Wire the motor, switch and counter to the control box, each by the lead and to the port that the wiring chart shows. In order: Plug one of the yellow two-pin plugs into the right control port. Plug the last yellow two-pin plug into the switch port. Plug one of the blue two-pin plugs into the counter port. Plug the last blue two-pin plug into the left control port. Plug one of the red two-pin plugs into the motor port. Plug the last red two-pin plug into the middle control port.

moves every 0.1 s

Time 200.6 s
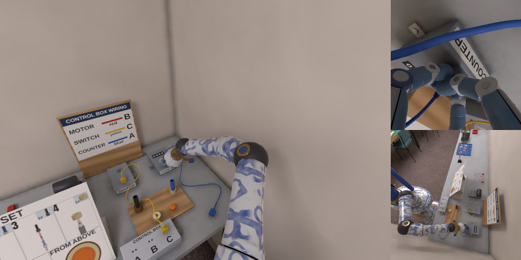C534 R464679429459581541450518415006t500487643i488491631m498504639e541595350 E467535

R497497499499499499500t500491502i527518515m484506506
R496496500497499496500t500472506i518513514m488504506
R496494501495500492500t500450505i505505507m501497501
R495492503492500487500t500459503i503502501m493500501
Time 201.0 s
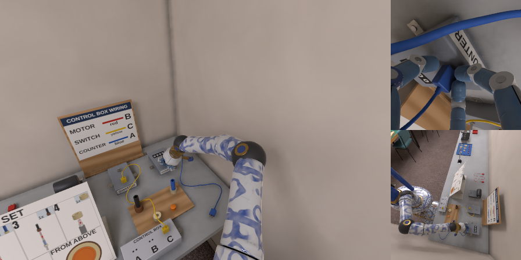C534 R464677428463585538451517414024t500460649i506504645m491510643e538594350 E467535

R493490504490500485500t500477499i510506498m493500500
R493491504491500486500t500496499i511507499m493499500
R495492503493501489500t500502500i507505499
R497495502496501494500t500504500i482490496m508490498
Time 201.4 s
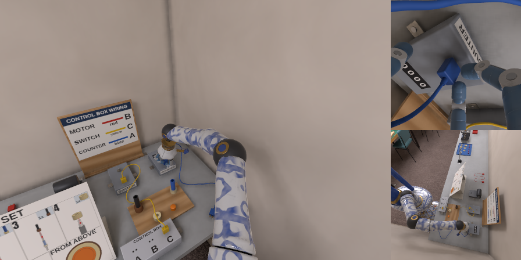C534 R462674429481594527454515412047t500438649i514508643m487510643e525595353 E467535

Rt500504500i479487495m512490496
R501500500500500499500t500506500i479488494m514490495
R501500500t500509499i483490493m516490494
Rt500510499i482490491m518490492
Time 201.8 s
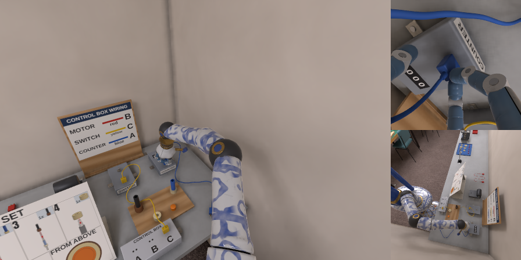C534 R462674429483595525455515412029t500445648i501499644m490505644e523595353 E467535

Rt500510498i481491489m520489490
Rt500510498i482492488m521486488
Rt500518499i529521503m476510502
Ri526519504m476510503
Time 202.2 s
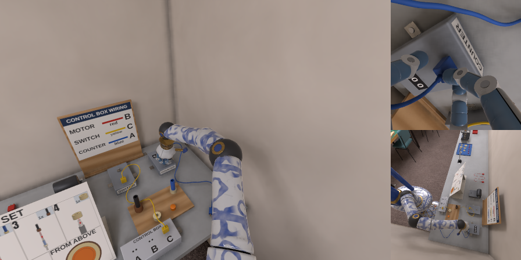C534 R462674429483595525455515412020t500459646i498494642m499507644e524595353 E467535

Ri524518504m476510502
Ri515510502m485505501
Rm494502500
hold
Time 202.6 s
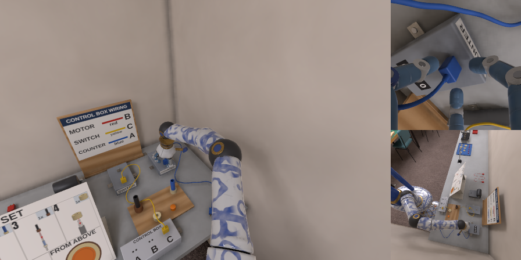C534 R462674429483595525455515412043t500469646i524513647m474516646e523595353 E467535

Ri502502500
R501501501
R501501502499500501500
R501503503497500502500
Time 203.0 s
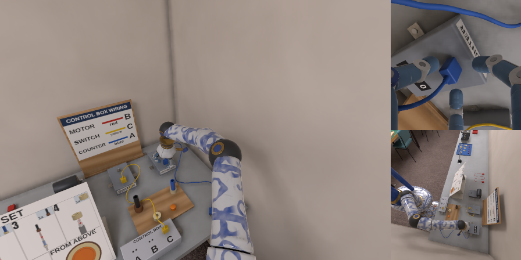C534 R462674430482595525455515412045t500469646i526515647m473516646e523596353 E467535

R502504504496500503500
R501503504
R501502502498499502500
hold
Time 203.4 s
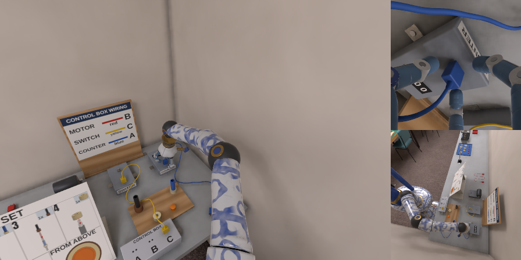C534 R463676431479596521455509411045t500469646i526515647m473516646e523599355 E467535

R500500501500500500500
hold
hold
Rt500502500i498499500m501499500
Rt500505500i496497500m504498500
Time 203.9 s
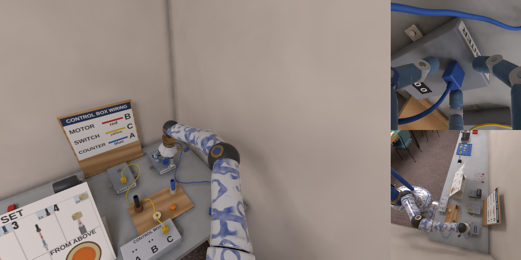C534 R463676431479596521455509411045t500470646i526515647m473516646e523600355 E467535

hold
Rt500505500i496497500m504498500
Rt500505500i496498500m504498500
Rt500505500i496498500m504497500
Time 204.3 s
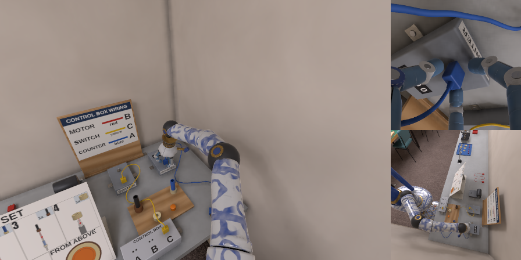C534 R463676431479596521455509411033t500476646i521512647m478513646e523600355 E467535

Rt500505500i495498500
Rt500505500i496498500m504497500
Rt500505500i496498500m499500500
Rt500499500i496497500m499500500
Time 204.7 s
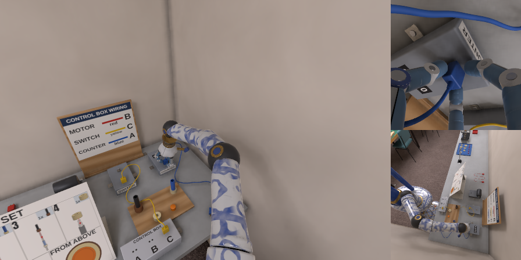C534 R463676431479596521455509411025t500480647i517510647m480512647e523600355 E467535

Ri496497500
Ri495497500
Ri495498500
Ri495498500
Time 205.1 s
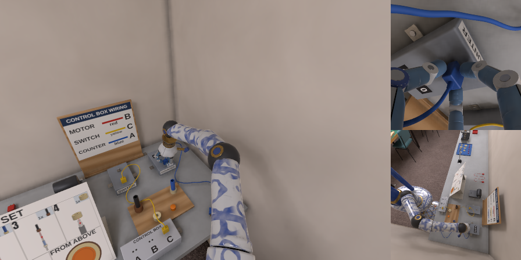C534 R463676431479596521455509411023t500479647i512507647m479512647e523600355 E467535

Ri495497500
Ri495497500
Rt500501500i499499500m501500500
R500500500t500508497i491494494m510494496
Rt500513494i485491489m516491492
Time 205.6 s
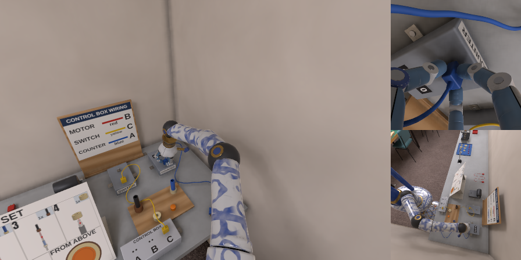C534 R463676431479596521455509411019t500480647i508505647m480512646e523600355 E467535

Rt500514494i484490489m517490492
Rt500515493i482489487m518489490
Rt500517492i479488485m521487488
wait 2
R499498498503500498500t500518490i477487482m523486486
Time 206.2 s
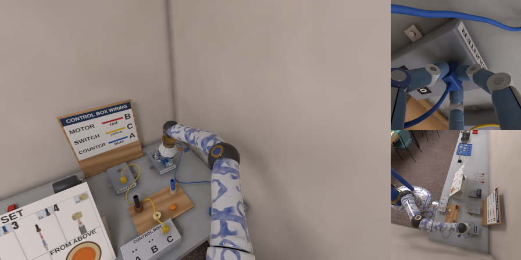C534 R463676431479596521455510411015t500482646i506504646m482511646e523600355 E467535

R498497497506500496500t500521489i475485479m526484483
R498498497505501497500t500523487i473484476m528483481
R499499499t500521489i475485480m525484484
R499500500t500517491i479488484m521487487
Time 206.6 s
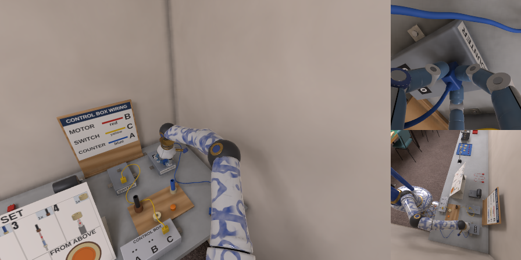C534 R462676430483595526454516413014t500482646i506504646m483511646e523596354 E467535

R499501500t500516492i480489485m520487488
R499504500t500517491i479488484m521487487
R499507500t500520490i476486481m524485485
Rt500522488i474485478m526484482
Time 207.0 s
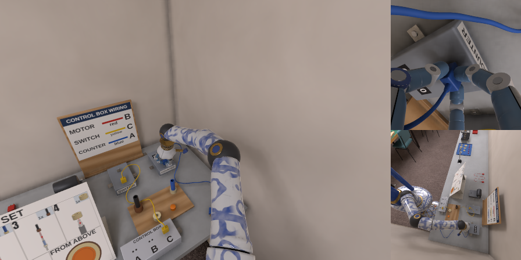C534 R462677431483595527454516413013t500482646i505503645m483511645e522596354 E467535

R499506500t500523487i474485477m527483481
Ri474485478
hold
hold
R500502501
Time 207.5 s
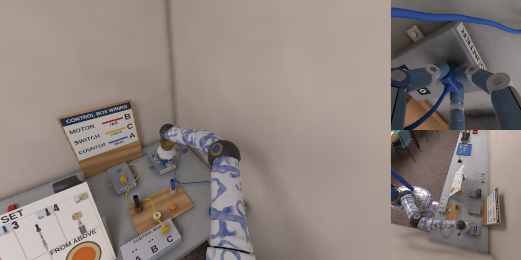C534 R462677431483595527454516413013t500482646i505503645m483511645e522596354 E467535

R502500501
R502498501
R501497501
hold
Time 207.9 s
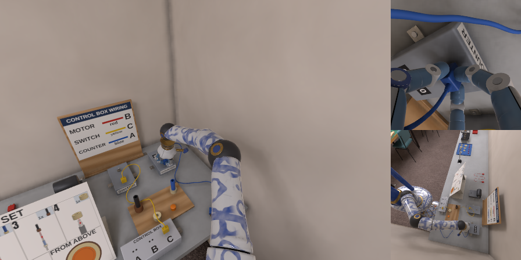C534 R463676430483595526454516412013t500482645i505503645m484512645e523596353 E467535

hold
R501498501
R501500501t500522488i475485478m526482482
Rt500515492i484490486m520486488
Rt500502498i502501497m506494497
R501500501500500499500t500493501i516509502m495500501
Rt500492501i518510502m494501501
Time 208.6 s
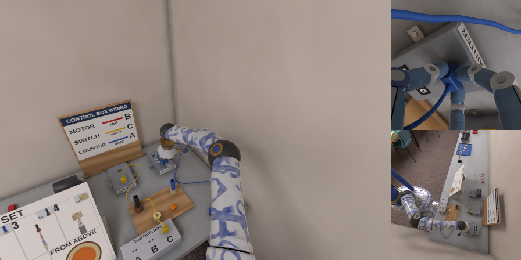C534 R462676431483595526455516412017t500480645i508505644m482512646e523596354 E467535

Rt500492501i518510503m494501501
R501500500t500496501i508504501m495500501
Rt500499500
Ri499499500m499500500
